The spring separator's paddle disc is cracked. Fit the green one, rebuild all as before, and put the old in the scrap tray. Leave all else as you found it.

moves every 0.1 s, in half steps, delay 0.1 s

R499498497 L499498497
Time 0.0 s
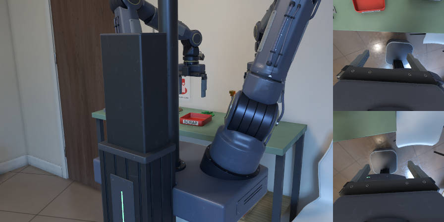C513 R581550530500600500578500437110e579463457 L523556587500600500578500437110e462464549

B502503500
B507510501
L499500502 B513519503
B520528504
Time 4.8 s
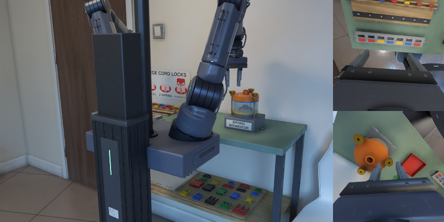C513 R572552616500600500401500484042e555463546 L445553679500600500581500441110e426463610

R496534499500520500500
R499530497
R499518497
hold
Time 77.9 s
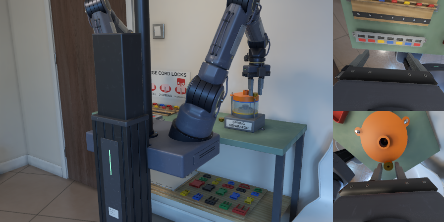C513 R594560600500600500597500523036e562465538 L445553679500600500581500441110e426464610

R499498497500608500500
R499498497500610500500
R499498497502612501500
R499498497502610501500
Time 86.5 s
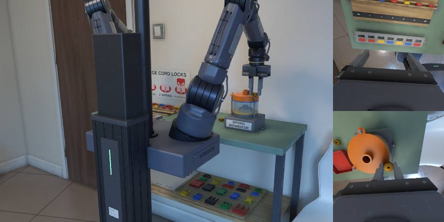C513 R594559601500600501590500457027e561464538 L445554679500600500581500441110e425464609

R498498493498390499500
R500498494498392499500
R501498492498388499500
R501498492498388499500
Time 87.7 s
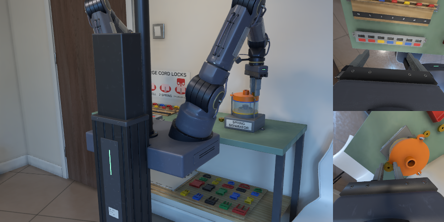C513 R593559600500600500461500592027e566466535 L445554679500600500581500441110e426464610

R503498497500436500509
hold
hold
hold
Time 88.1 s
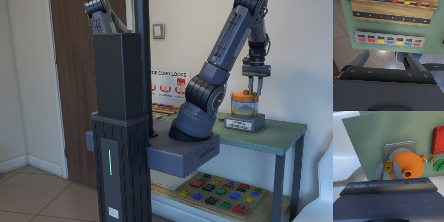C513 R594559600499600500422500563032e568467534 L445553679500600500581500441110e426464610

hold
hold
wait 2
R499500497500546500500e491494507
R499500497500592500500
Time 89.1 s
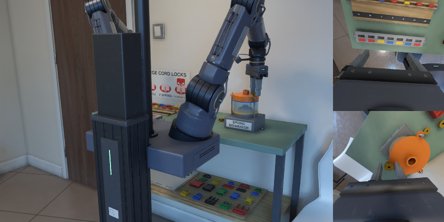C513 R594559600500600500487500599036e565466536 L445554679500600500581500441110e426463610

R501500498500612500500
R501500498500612500500
R499498497500610500500
R499498497500608500500
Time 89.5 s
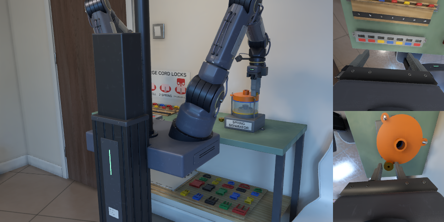C513 R594559600500600500565500576036e564465537 L445553679500600500581500441110e426463610

R499498497500610500500
R498500499500612500500
R499500497500612500500
R501498498500612500500
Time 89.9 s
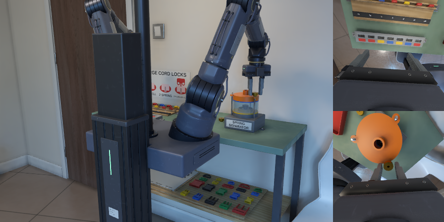C513 R594559600500600500600500503036e562464538 L445553679500600500581500441110e426463610

R501498498500610500500
R498498499500610500500
R499498497500610500500
R501500498502612501500
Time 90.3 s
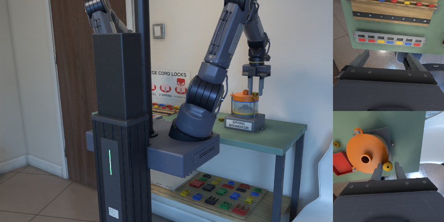C513 R594559600500600500569499428036e560464539 L445553679500600500581500441110e426463610

R501500498502612501500
R499498497500610500500
R498498499500610500500e483496515
R498500499500608500500
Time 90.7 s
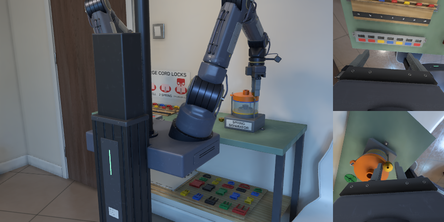C513 R594559600500600500491500400036e558463541 L445553679500600500581500441110e426463610

R499500497500610500500
R501498496500610500486
R499498497500610500500
R498500499500594500500
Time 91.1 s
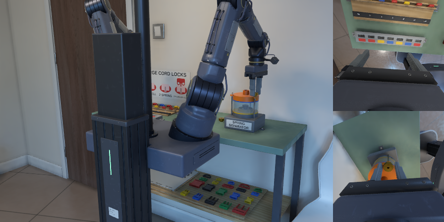C513 R594559600500600500420500440036e555462544 L445553679500600500581500441110e426463610

R498500499502516501500
R499498497500434500500
R499498497500396500500
R499498497500390500493
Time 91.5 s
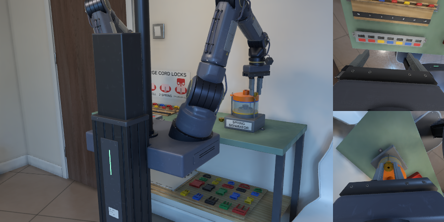C513 R594559600500600500412500452027e554462544 L445553679500600500581500441110e426463610

R499498497500388500504
R499498497500388500500
R499498497500388500500
R500498496500388500500
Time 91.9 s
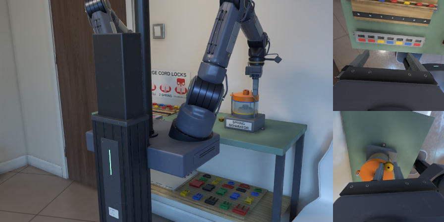C513 R594559600500600500477500403027e557463542 L445553679500600500581500441110e426463610

R500498496500388500500
R498498495500390500500
R498498495500392500500
R498498495500390500500
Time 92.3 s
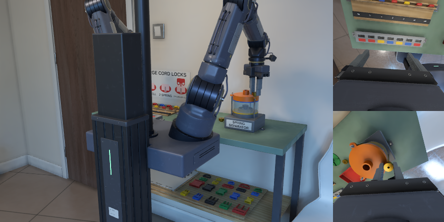C513 R594559601500600500557500418027e560464539 L445554679500600500581500441110e426463610

R500498496498388499500
R500498494498388499500
R500498494498388499500
R500498494498392499500
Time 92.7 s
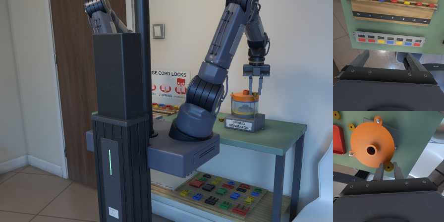C513 R594559601500600501599500488027e562464538 L445554679500600500581500441110e426463610

R500498494498390499500
R500498494498388499500
R500498494500390500500
R502498494500392500500
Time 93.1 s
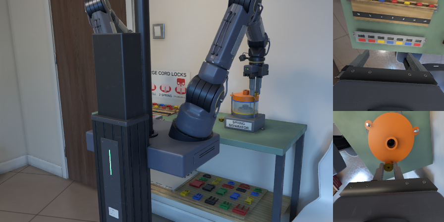C513 R594559601500600500575500566027e564465537 L445554679500600500581500441110e426463610

R502498494499388497500
R502498494501388498500
R502498494500388500500
R502498494500392500500
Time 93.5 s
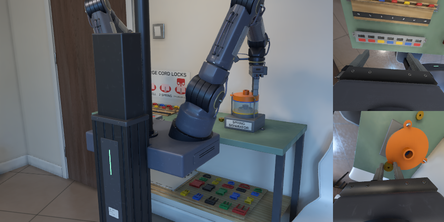C513 R593559600500600500502500600027e566466535 L445554679500600500581500441110e426463610

R501498496501388498500
R501498496501398498510
R501498496500436500509
R501498496500478500500
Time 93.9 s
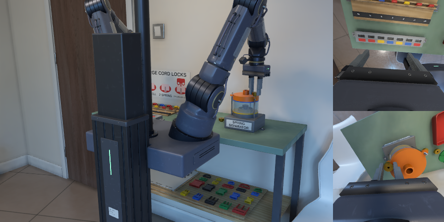C513 R594559600500600500429500570027e567467534 L445553679500600500581500441110e426463610

hold
hold
hold
hold
hold
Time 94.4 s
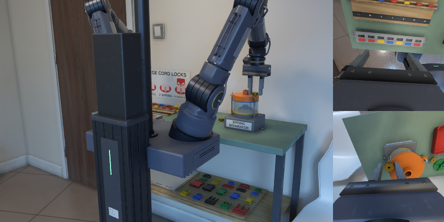C513 R594559600500600500422500563036e568467534 L445553679500600500581500441110e426463610

R499500497500546500500
R499500497500594500500
R500498500500612500500e486494509
R500498500500612500500
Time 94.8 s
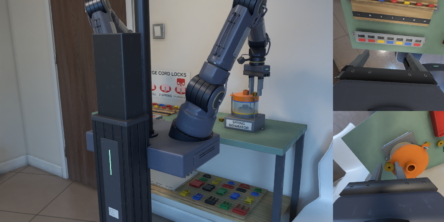C513 R594559600500600500457500590036e567466534 L445553679500600500581500441110e426463610

R498498499500610500500
R499500497500610500500
R499500497500612500500
R499500497500612500500
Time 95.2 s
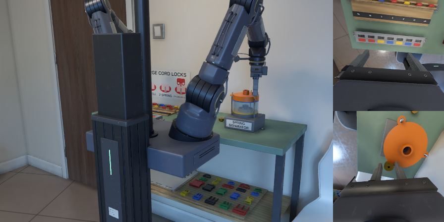C513 R594559600500600500538500592036e564466536 L445553679500600500581500441110e426463610

R501498498500610500500
R501498498500608500500
R498498499500610500500
R499500497500610500500
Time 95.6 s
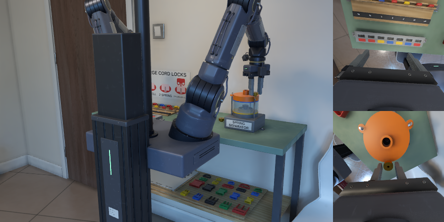C513 R594559600500600500594500533036e563465537 L445553679500600500581500441110e426463610

R499500497500610500500
R499498497500610500500
R499498497500612500500
R501498498500610500500
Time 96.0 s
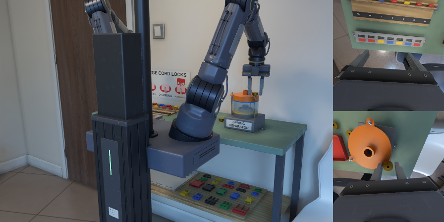C513 R594559600500600500588500453036e561464538 L445553679500600500581500441110e426463610

R501500498502612501500
R498500499502612501500
R498498499500612500500
R501498498500612500500
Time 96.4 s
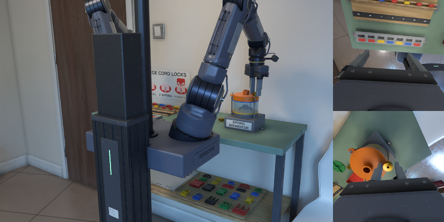C513 R594559600500600500524500403036e559464540 L445553679500600500581500441110e426463610

R499500497500610500500
R499500497500608500486e483496515
R499498497500612500500
R498498499502596501500
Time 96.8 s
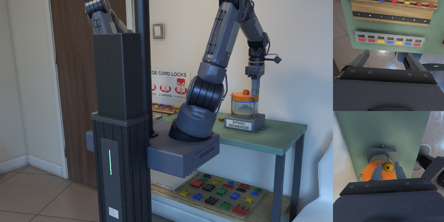C513 R594559600500600500443500418036e556463542 L445553679500600500581500441110e426463610

R501500498500516500500
R500500496500434500500
R500500496500396500500
R500500496500390500490
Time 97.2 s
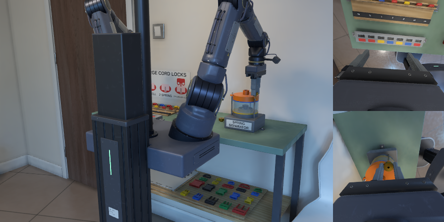C513 R594559600500600500457500410027e557463542 L445554679500600500581500441110e426463610

R500500496500388500500
R500498496500386500500
R500498496500388500500
R500498496501388498500
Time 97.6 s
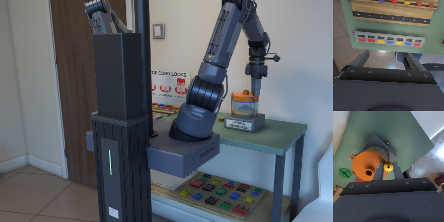C513 R594559600500600500528500404027e559463540 L445554679500600500581500441110e426463610

R500498496501388498500
R500498496500388500500
R500498496498390499500
R500498494498388499500
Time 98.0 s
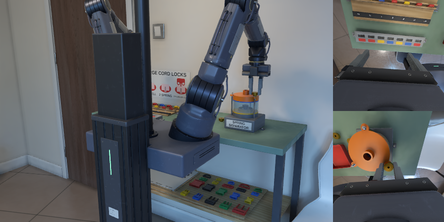C513 R594559601500600500594500467027e561464538 L445553679500600500581500441110e426463610

R500498494500390500500
R500498494500388500500
R500498494499388497500
R500496494499386497500
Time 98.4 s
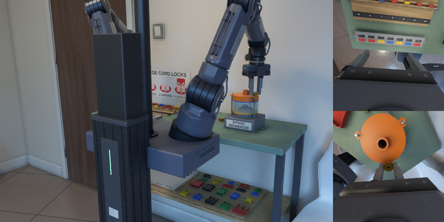C513 R594559601500600501593500537027e563465537 L445554679500600500581500441110e426463610

R500496494501388498500
R502496494501386498500
R502496494499388497500
R501496496499390497500
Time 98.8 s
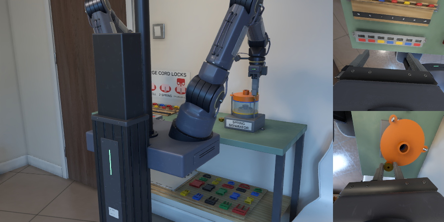C513 R594559600500600501534499594027e565466536 L445553679500600500581500441110e426463610

R501498496500388500500
R501498496500388500500
R501498496501390498500
R501496496501396498500
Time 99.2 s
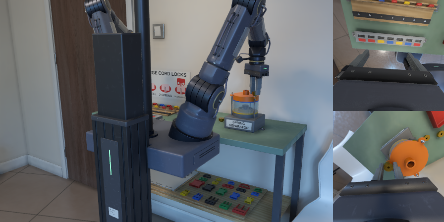C513 R594558600500600500452500588027e566466535 L445553679500600500581500441110e426463610

R501496496500436500500
R501498498498478499500
hold
hold
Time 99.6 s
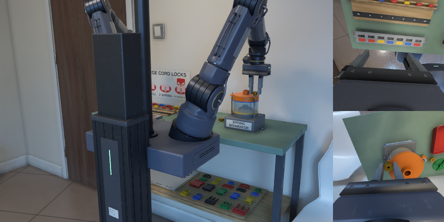C513 R594558600500600500422500562027e567467534 L445553679500600500581500441110e426463610

R501476498502518501500
R505458498502540501500
R527474496500570500500
R549508495500590500500
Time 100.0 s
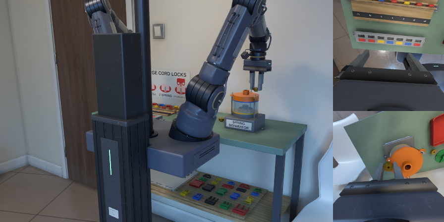C513 R595553600500600501437499578027e566466533 L445553679500600500581500441110e426463610

R563544497500594500500e520510538
R569572495500590500500
R560588495500580500500
R549594495501572498500
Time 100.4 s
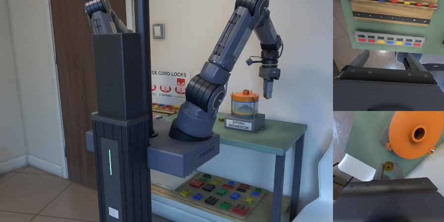C513 R609564599499600500500500600027e570468540 L445553679500600500581500441110e426463610

R537600497501564498500
R527602498500558500500
R516594498500548500500
R510582497501540498500
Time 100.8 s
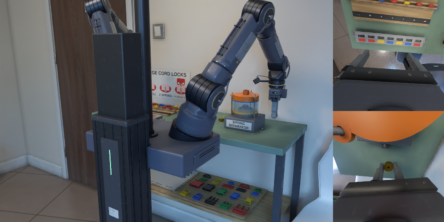C513 R616587599499600500546500589027e579476551 L445553679500600500581500441110e426463610

R503558499501524498500
R499536497
R499514497
R499502497500500500500
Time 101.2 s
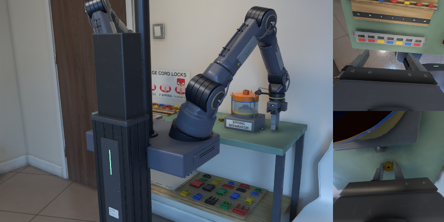C513 R617598599500600500558500581027e583482558 L445553679500600500581500441110e426463610

hold
hold
R500500500500500500515
hold
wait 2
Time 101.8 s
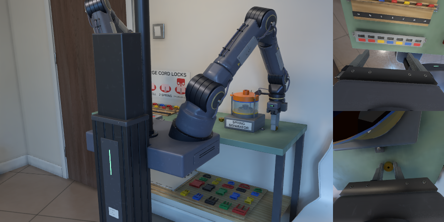C513 R617598599500600500559500581035e583482558 L445553679500600500581500441110e426463610

hold
R499498497
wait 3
R498474499
R498444499500504500503
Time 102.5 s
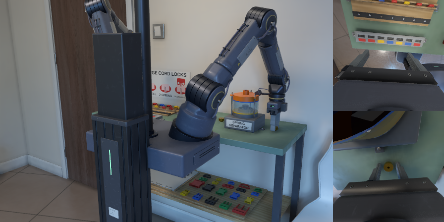C513 R617598599500600500559500581042e583482558 L445553679500600500581500441110e426463610

R496420500500518500500
R493410502500530500500
R487404506500538500500
R477404508500542500500
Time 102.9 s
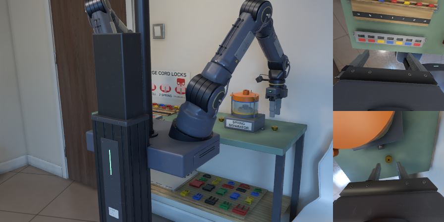C513 R616580599500600500571500570045e577475552 L445553679500600500581500441110e426463610

R470410512500546500500
R464414516500550500500
R453418522499556502500
R444428528499562502500
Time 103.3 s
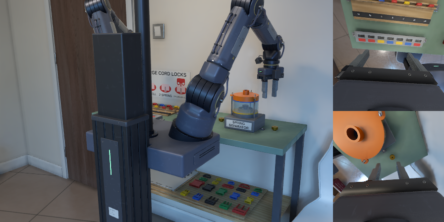C513 R609560603501600500592499540045e568468546 L445553679500600500581500441110e426463610

R434444532500570500500
R426460536500578500500
R424484535502588501500e466490515
R435510530501590503500
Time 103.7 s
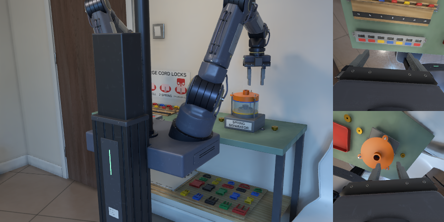C513 R592550612501600500597499477045e558464546 L445553679500600500581500441110e426463610

R461534517499572502500
R488548504500548500500
R500542500500524500500
R501528498502506501471
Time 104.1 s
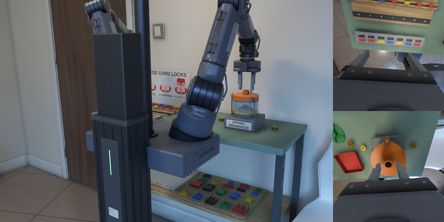C513 R587557614500600500582500442045e556464550 L445554679500600500581500441110e426463610

R501514498502500501500
hold
R499498497
hold
